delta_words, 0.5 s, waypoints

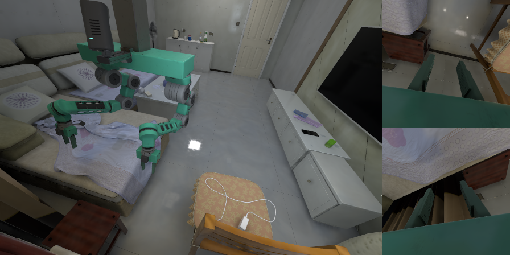R -687 675 590, -9 98 -19, 90 0 -43, 60. L -179 676 439, -5 98 -20, 96 0 -26, 50. Base. Camera 1334, 5 63 78, 100 -9 0

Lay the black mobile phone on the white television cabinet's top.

R right 0 B492507420
